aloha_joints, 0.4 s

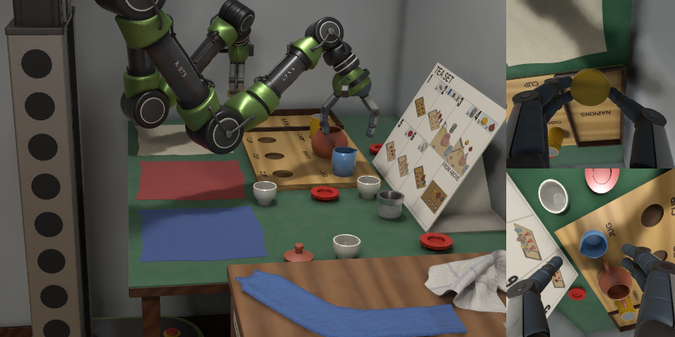R joints -29 26 101 -28 -96 -144, 582 0 131, 0 1 -100, -95 31 0, 87, tips 0 -51 146, 12 52 147, -12 54 147. L joints 26 -4 138 -32 -105 -143, 350 414 112, 0 -1 -100, 18 98 -1, 47, tips 0 32 145, 12 -33 146, -12 -31 146. Torso joints 521. Base. Camera 159 -1870 763, 10 93 -36, 100 -10 2
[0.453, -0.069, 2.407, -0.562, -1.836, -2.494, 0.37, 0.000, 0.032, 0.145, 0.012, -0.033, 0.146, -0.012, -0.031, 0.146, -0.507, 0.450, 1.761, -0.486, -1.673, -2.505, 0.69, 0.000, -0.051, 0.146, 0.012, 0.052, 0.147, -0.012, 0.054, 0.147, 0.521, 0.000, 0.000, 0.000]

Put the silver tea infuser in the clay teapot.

[0.453, -0.069, 2.407, -0.562, -1.836, -2.494, 0.26, 0.000, 0.019, 0.142, 0.012, -0.020, 0.144, -0.012, -0.021, 0.145, -0.347, 0.442, 1.758, -0.591, -1.745, -2.371, 0.60, 0.000, -0.044, 0.146, 0.012, 0.046, 0.147, -0.012, 0.048, 0.147, 0.521, 0.000, 0.000, 0.000]
